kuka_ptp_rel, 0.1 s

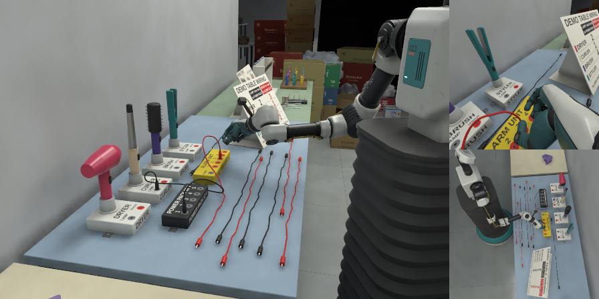R joints -3 31 92 -19 -56 125, 474 -518 907, 71 -3 -70, -3 -100 2, 10, tips 18 29 106, 17 65 108, 6 43 74, -10 41 64, -22 39 58. Torso joints 415. Base. Camera 628 855 1379, -11 -93 -34, -99 12 0

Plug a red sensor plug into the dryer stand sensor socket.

PTP_REL {A1 0.54, A2 1.94, A3 3.73, A4 4.35, A5 -4.71, A6 -4.89}
GRIP(11.1)
SET_index({index_x 0.4, index_y 1.4, index_z 0.2})
